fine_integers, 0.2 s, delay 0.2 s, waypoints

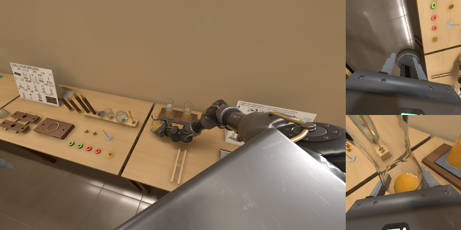R 628 -199 56, 83 23 -50, 27 -96 0, 79. L 505 394 383, 0 0 -100, 26 -96 0, 42. Base. Head -30 51. Camera 117 -38 835, 54 -31 -78, -50 -87 0
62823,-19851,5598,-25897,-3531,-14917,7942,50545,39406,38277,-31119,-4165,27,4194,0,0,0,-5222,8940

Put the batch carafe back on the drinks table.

62823,-19851,4998,-25832,-3375,-14866,11000,50483,39465,38262,-31121,-4167,20,4194,2,-1,9,-5218,8939
